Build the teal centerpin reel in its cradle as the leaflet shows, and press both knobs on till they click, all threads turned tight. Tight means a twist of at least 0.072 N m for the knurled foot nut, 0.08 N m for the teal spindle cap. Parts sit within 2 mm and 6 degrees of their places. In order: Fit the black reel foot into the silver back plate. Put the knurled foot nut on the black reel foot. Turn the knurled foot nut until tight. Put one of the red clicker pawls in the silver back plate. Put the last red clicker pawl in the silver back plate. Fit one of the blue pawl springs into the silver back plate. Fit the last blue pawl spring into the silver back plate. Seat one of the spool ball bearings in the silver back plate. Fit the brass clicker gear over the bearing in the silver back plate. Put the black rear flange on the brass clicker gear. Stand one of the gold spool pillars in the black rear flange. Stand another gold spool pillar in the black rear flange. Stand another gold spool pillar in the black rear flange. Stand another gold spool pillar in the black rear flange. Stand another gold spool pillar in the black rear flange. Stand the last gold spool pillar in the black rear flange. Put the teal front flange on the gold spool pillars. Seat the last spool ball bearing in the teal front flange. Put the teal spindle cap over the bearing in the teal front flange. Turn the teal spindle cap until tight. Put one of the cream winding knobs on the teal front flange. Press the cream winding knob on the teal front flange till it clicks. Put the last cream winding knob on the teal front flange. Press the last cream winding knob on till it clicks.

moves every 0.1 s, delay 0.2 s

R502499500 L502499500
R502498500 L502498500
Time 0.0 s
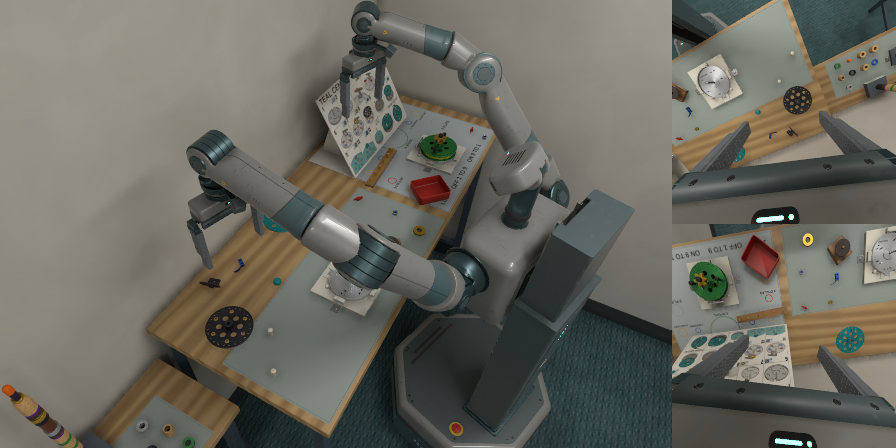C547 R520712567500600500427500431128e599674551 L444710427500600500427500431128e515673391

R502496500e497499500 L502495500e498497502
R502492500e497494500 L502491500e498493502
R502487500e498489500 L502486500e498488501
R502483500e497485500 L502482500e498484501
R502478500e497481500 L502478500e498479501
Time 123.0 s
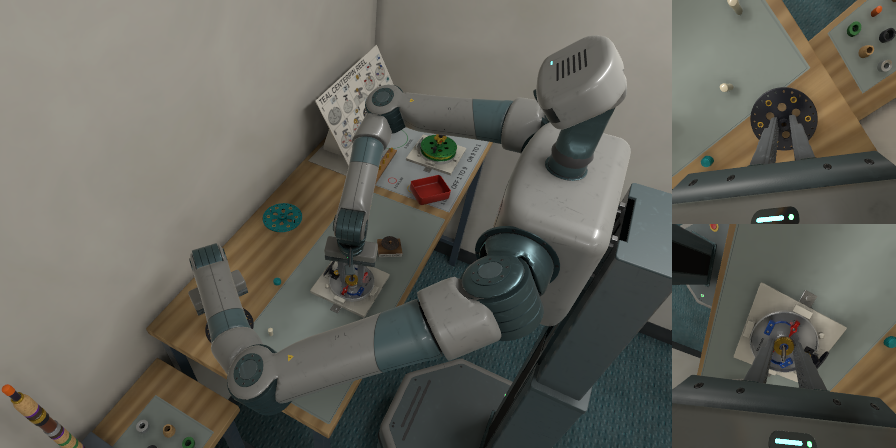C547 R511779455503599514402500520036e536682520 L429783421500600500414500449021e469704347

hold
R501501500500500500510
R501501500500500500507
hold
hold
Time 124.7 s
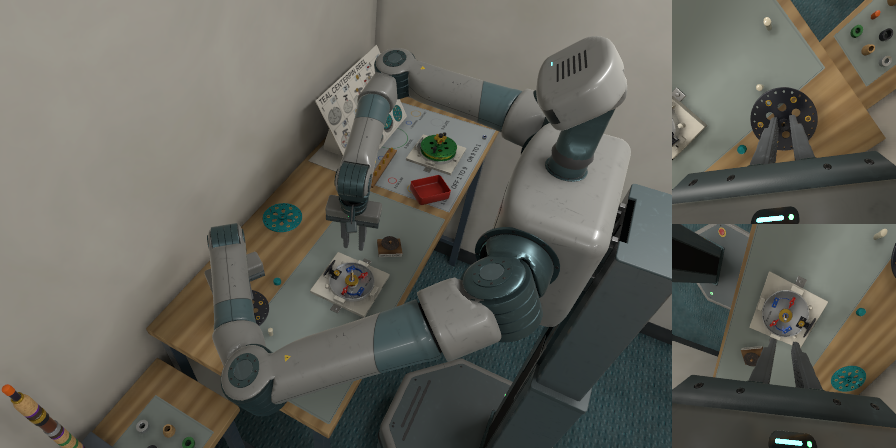C547 R513749464503599513403500524021e540663530 L443769427500600500411500455021e468700345

R517505587497514501500e570503559 L581483532499517499500
R517509586497515501500e572505553 L582485532499518499500
R518512587497515501500e573506547 L583487533500518499500
R517514587497516502500e571506539 L582488533500517499500
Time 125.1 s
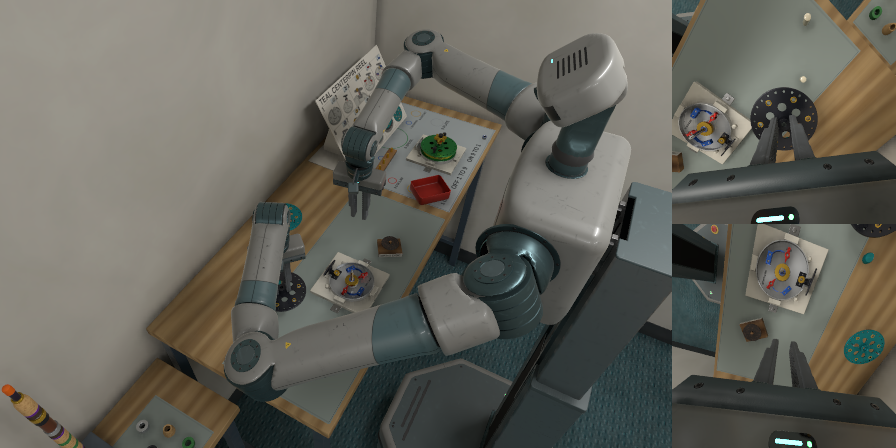C547 R517748491503600509407500537021e560660550 L468763437500600500404500471021e468701351

R517515587497516502500 L582490533500516499500e501501554
R517517586497516502500 L578494532500513500500e501494557
R517520585498515502500 L572498528500511500500
R516523584498514502500 L555505521500508500500
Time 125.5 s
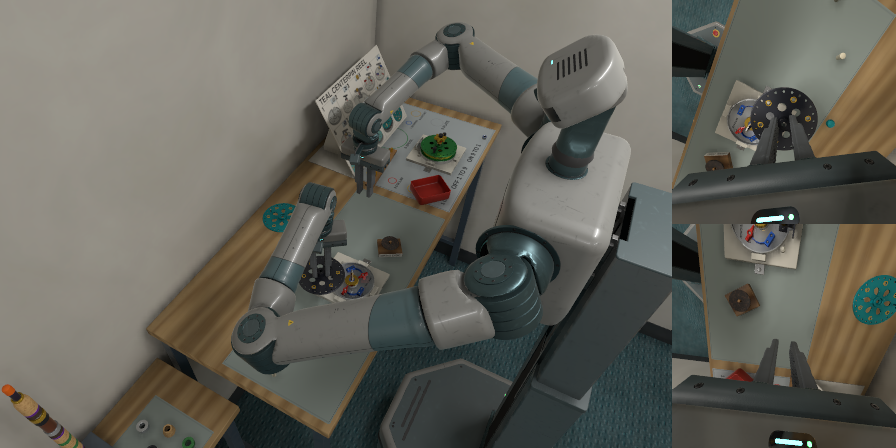C547 R522753518503600504415500552021e583662564 L493760448500600500401500489021e468704365

R515526582498513502500 L537511513500505499500
R515530576499511502500 L519510505
R513533567499509502500
R510533547500506502500 L503502499
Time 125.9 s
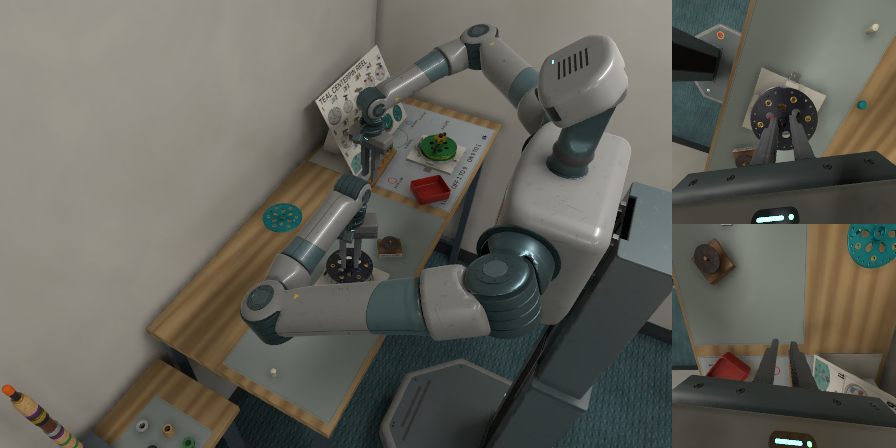C547 R527761545502600500424501564021e602666570 L510761455500600500400500498021e470704380

R506530528501504501500
R503520512
R501511504
hold
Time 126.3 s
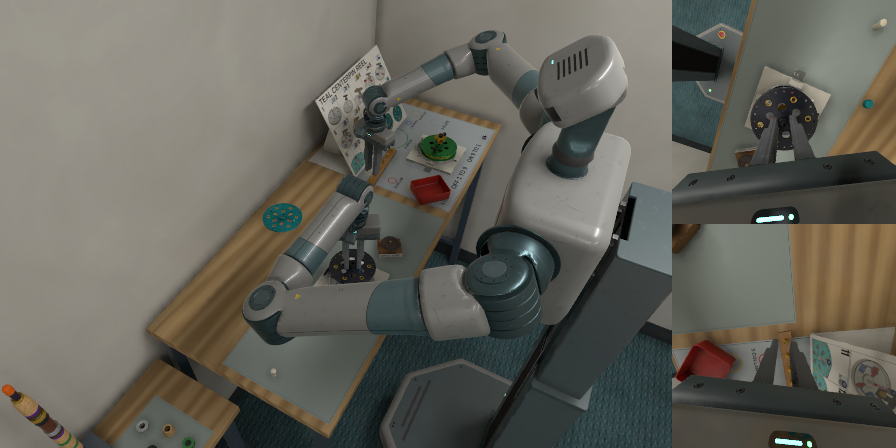C547 R531771560500600499428501570021e609671571 L511763455500600500400500498021e471705381

hold
hold
hold
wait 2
R500498497 L499499497
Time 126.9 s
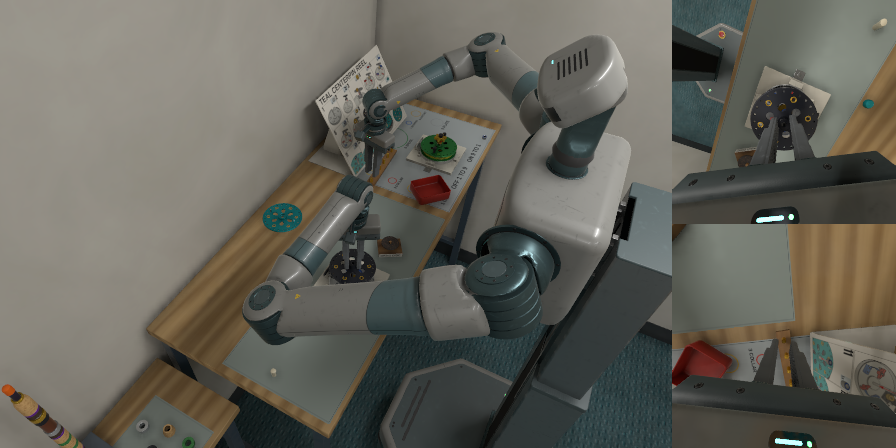C547 R531773561500600500428500570021e609672571 L511763455500600500400500498021e471705381

hold
R500498497
hold
hold
hold
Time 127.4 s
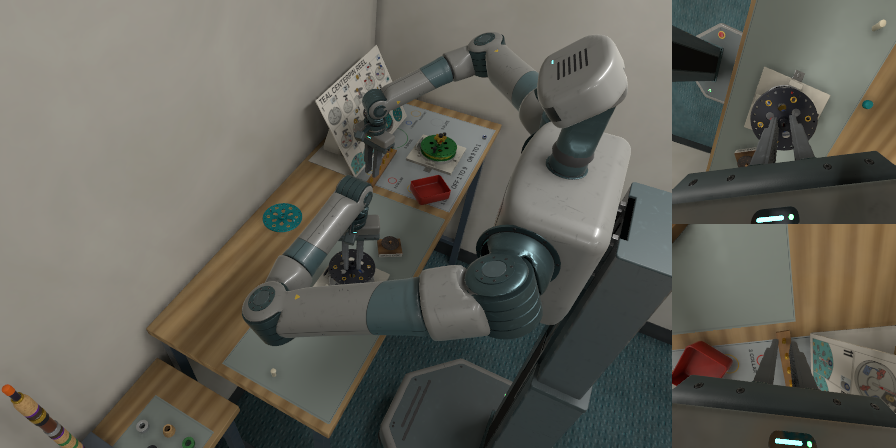C547 R530773560500600500428500570021e609672571 L511763455500600500400500498021e471705381

R500504499e495500499 L501502498
R500509499 L501506498
R500514499 L501509498
R500517499 L500510499
R501517498 L500512499
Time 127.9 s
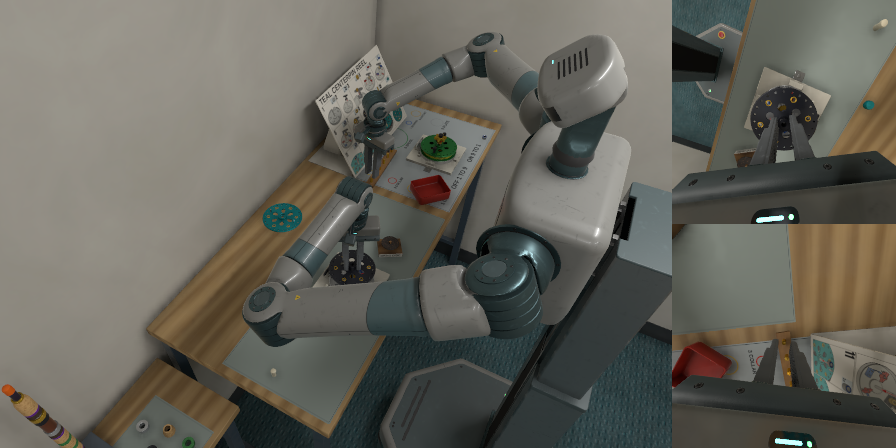C547 R530774560500600500428500570021e608672570 L511764454500600500400500498021e471705380

R501516498 L500514499
L501517498
R500506499500500500479 L501518498
L501517498
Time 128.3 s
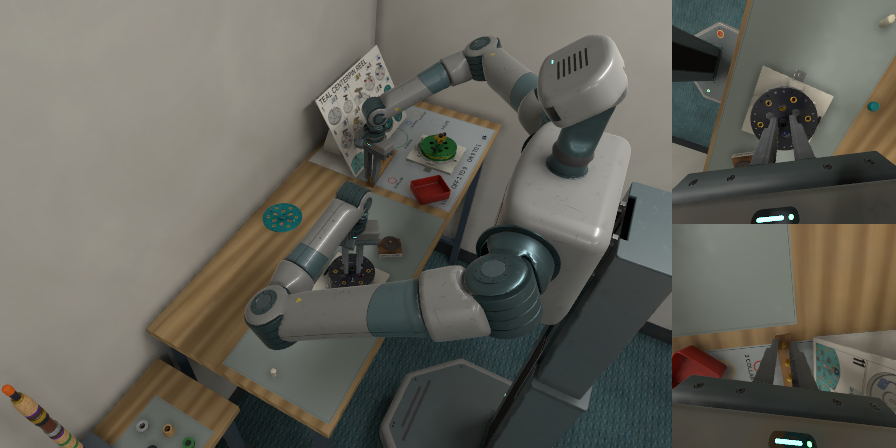C547 R530780560500600500428500570021e607675570 L511768455500600500400500498021e472707380

L500514499
L500512499
L500510499
L501507499
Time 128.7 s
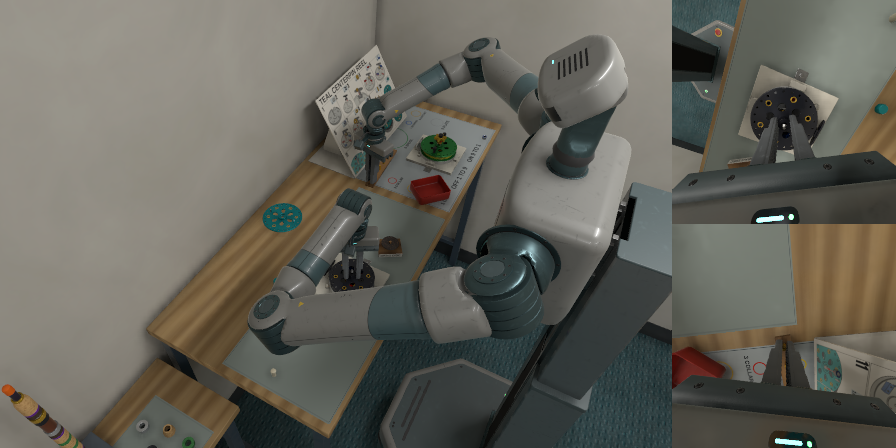C547 R530781560500600500429500570007e606676570 L511773454500600500400500498021e473710379

hold
hold
hold
L500501499500501500510
L500501499500501500506
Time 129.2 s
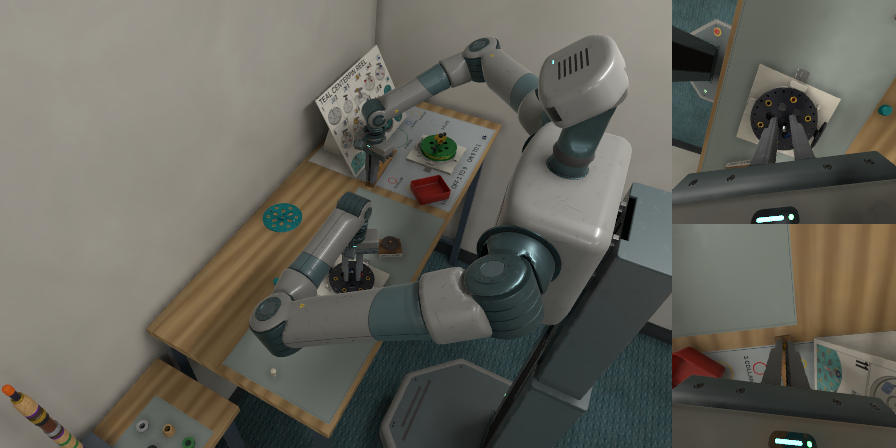C547 R530781560500600500429500570007e606676570 L511775454500600500400500498021e474712379

L500501499
hold
R501495498 L501494499
R501486497500499501500 L501485499
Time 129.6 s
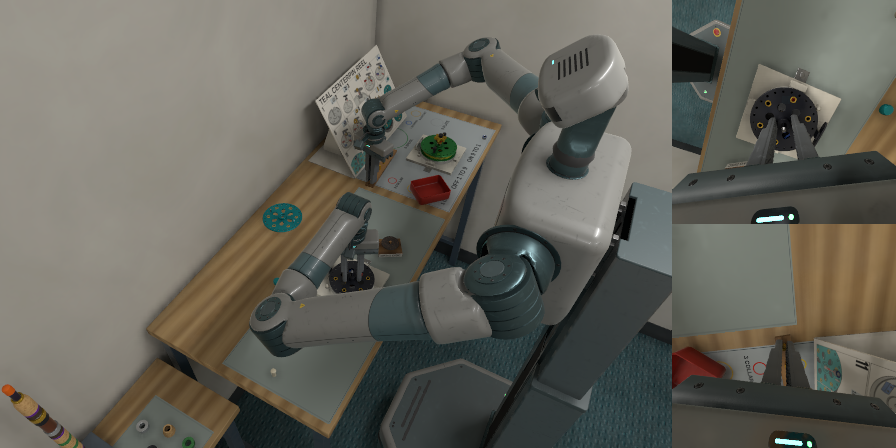C547 R530781560500600500429500570007e606676570 L511776454500600500400500499027e474712379

R499473488500497501500 L501467499
R497460474500493500500 L501447498e487470508
R494453455500488500500 L493437488e478451498
R492452439500483499500 L480440470e474446475
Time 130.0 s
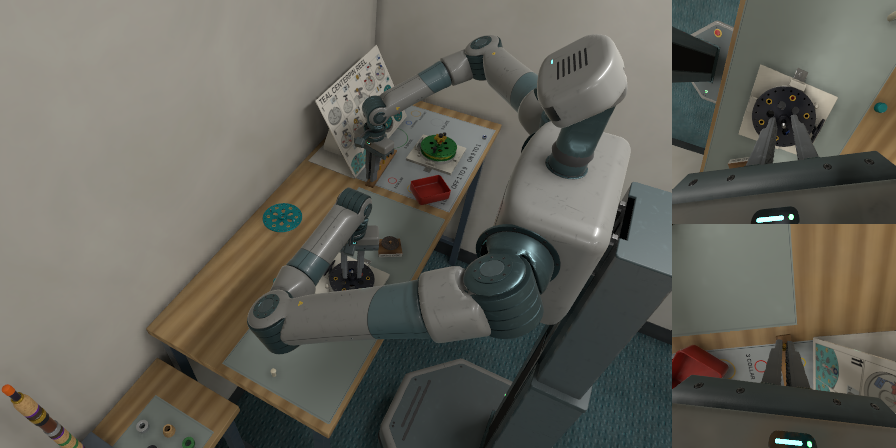C547 R530777559500600500427500569007e607674570 L511770455500600500400500499027e473710379

R491457427500479499500e472481495 L465452451e476452448
R490463419500476499500e463484492 L456466436
R489469415500474500500e457486489 L450476428
R489475413499472500500e449490484 L449482425
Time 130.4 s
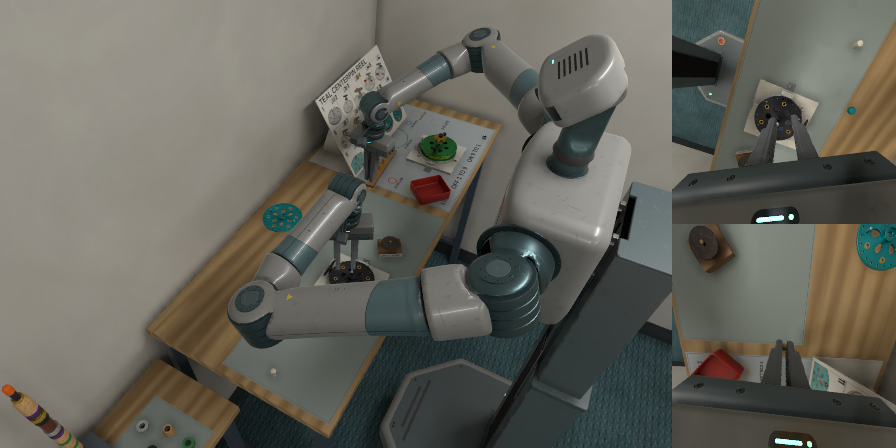C547 R527763541500600500416500555007e604668570 L504753446500600500400500499027e466696374

R490480413499471500500 L448484425
R490485412499471500500 L447486424
R490490411499471500500 L448487425
R490495411500472500500e431503463 L450487428
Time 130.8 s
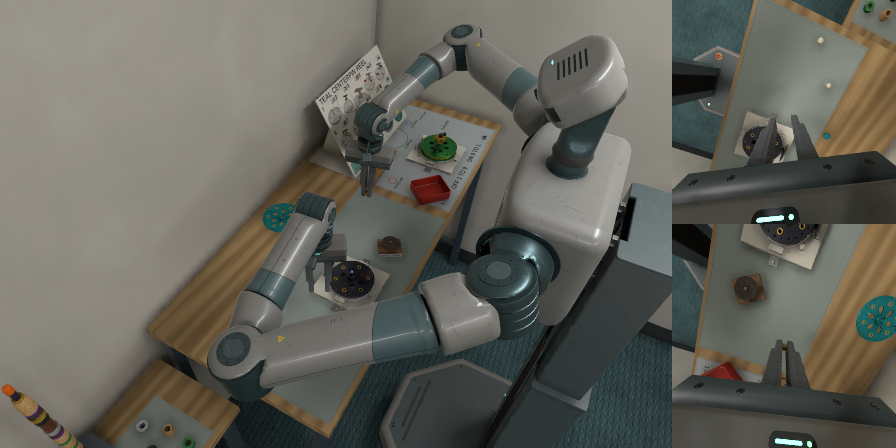C547 R523755514500600500404500527007e589664566 L488747423500600500400500499027e464687346

R490503411500473500500e429507456 L456488437
R489512413500475500500e430512451 L466489451
R491525420499477500500e438522450 L478491467
R493538433499480500500e449530453 L489495482
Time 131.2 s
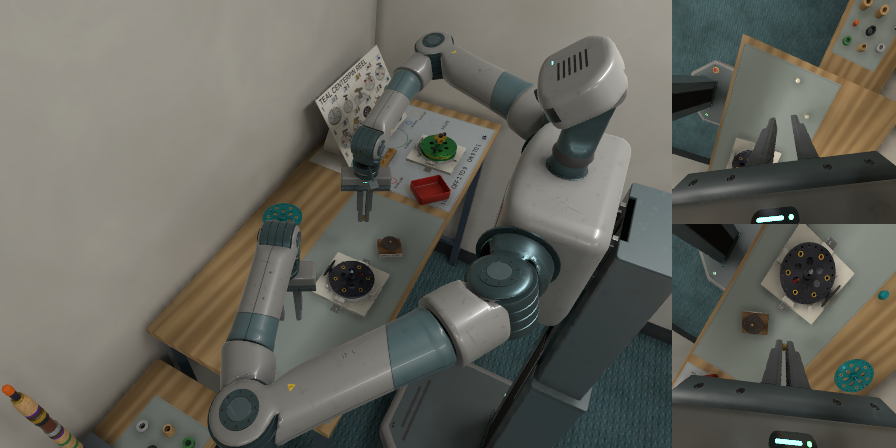C547 R519754487500600501400500497007e569665556 L472744402501600500400501499027e470680319

R496544451499485500500
R498541471499490501500
R500531486499494501500
R501518495
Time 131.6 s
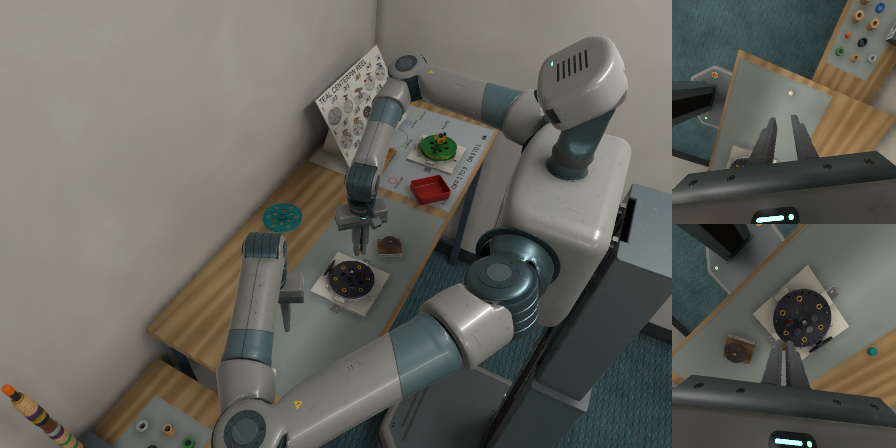C547 R516765466501600500403501477007e551672541 L468742396500600500400500499027e473678311

hold
hold
L501499500
hold
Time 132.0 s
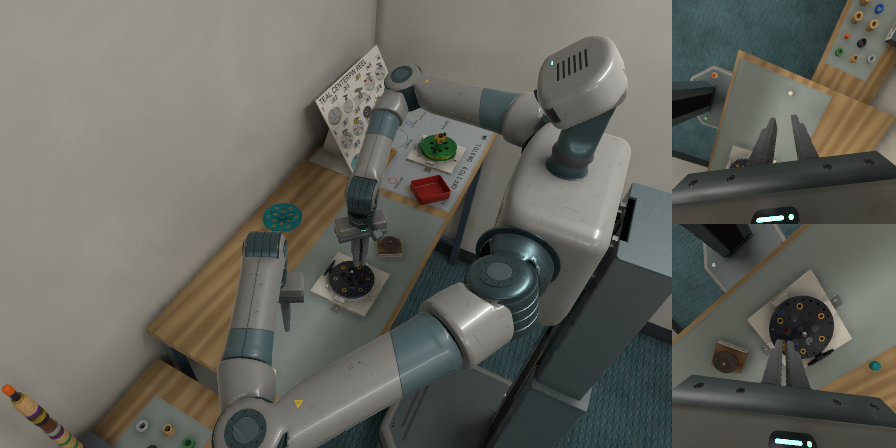C547 R516772464500600500404500473007e549678538 L468742396500600500400500499027e473678311

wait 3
R502499502 L502498502
hold
R502500502 L502498502
L502499502
